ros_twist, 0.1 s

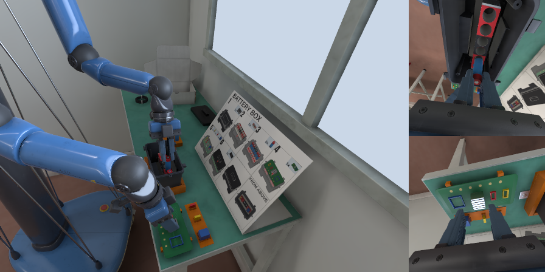R 480 -273 68, 35 11 -93, -31 95 0, 44. L 460 -79 123, 11 -38 -92, 95 31 -1, 17. Base. Camera 505 -624 621, 10 80 -60, 99 -6 8

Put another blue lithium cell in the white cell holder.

right_twist: {linear: {x: 0.000, y: 0.000, z: 0.000}, angular: {x: 0.00, y: 0.00, z: 0.00}}
right_gripper: {position: 0.044}
left_twist: {linear: {x: 0.003, y: 0.003, z: -0.124}, angular: {x: 0.00, y: 0.00, z: 0.00}}
left_gripper: {position: 0.009}
cmd_vel: {linear: {x: 0.000, y: 0.000}, angular: {z: 0.00}}
